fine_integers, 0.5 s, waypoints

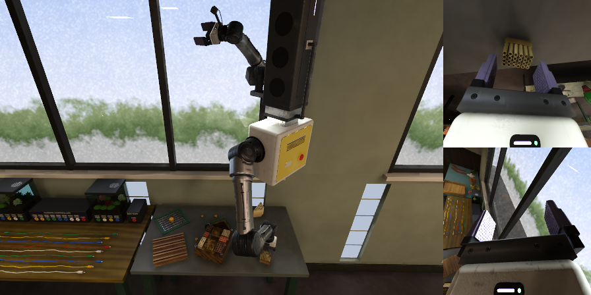R 400 175 1212, 90 44 -1, 36 -72 59, 94. L -79 125 92, 1 0 -100, -88 -48 0, 69. Base. Camera -566 891 1189, 67 -59 -44, -66 -75 0
39960,17526,121179,18385,11198,21157,9400,-7916,12466,9248,-27047,15964,-92,6884,0,0,0

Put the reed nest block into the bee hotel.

39956,17530,121173,18384,11197,21158,9400,-7960,12540,7194,-27053,15975,-58,6884,2,-4,1
